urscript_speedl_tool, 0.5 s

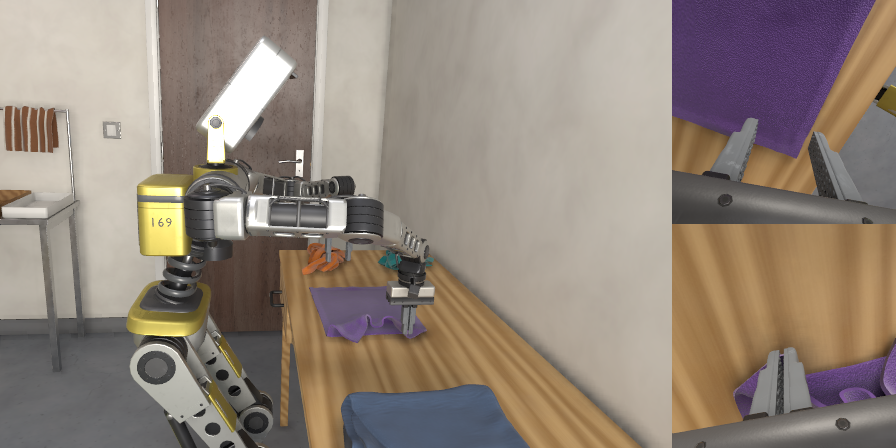R 208 556 1179, 0 100 0, -99 0 -15, 3. L 29 451 1418, 0 100 0, -95 0 -33, 50. Base. Camera 1363, 1 24 97, 100 -5 0

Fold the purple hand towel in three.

speedl(in_tool([0.050, -0.062, -0.009, 0.09, 0.00, 0.00]), a=5) # right
rq_move(252) # right
speedl(in_tool([0.000, 0.000, 0.000, 0.00, 0.00, 0.00]), a=5) # left
rq_move(139) # left
set_base([0.000, 0.000, 0.000])
